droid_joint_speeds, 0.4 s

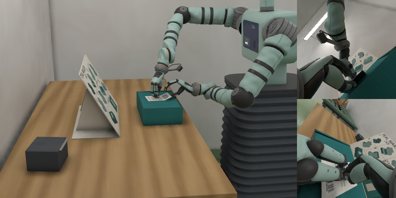R joints 97 32 -113 86 72 -23 55, 527 7 89, 0 0 -100, 67 75 0, 0, tips 11 41 102, 17 36 103, 3 39 103. L joints 38 21 -76 98 -32 -98 127, 476 3 106, 86 -2 -50, -50 1 -86, 24, tips 13 -17 105, 18 -54 106, 4 -53 105. Torso joints 285. Base. Camera 761 1660 600, -11 -95 -30, -99 11 0

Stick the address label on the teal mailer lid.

[0.03, 0.02, 0.00, 0.04, 0.02, -0.01, 0.01, 1.00, 0.000, 0.000, 0.000, 0.000, 0.000, 0.000, 0.000, 0.000, 0.000, -0.16, 0.09, -0.05, 0.41, -0.02, -0.21, -0.15, 0.79, 0.000, -0.023, -0.001, 0.000, 0.000, 0.000, 0.000, 0.000, 0.000, 0.003, 0.000, 0.000, 0.000]
